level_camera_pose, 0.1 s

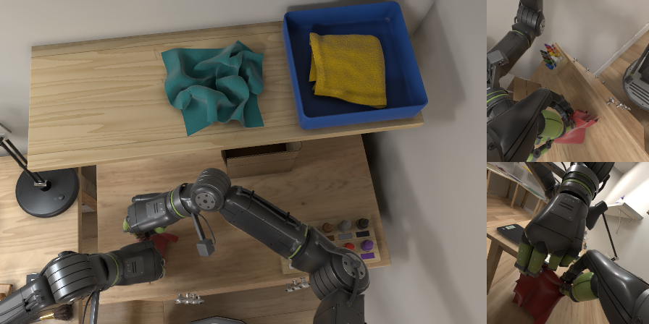R -204 915 146, -30 94 -14, -94 -32 -15, 1, tips 15 35 126, 24 50 126, 6 53 125, -10 43 56, -22 42 51. L -195 914 76, -17 97 18, -98 -15 -15, 4, tips 15 -40 125, 23 -66 125, 8 -54 128, -10 -43 56, -22 -42 51. Base. Camera 1044, 1 95 32, 100 -1 0
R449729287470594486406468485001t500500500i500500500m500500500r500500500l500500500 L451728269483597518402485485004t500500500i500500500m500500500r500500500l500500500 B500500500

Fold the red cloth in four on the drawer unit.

R448728286468594486407466485000t501514495i499495498m499496499l501500501 L450727268482597517402484485000t500490497m498509495
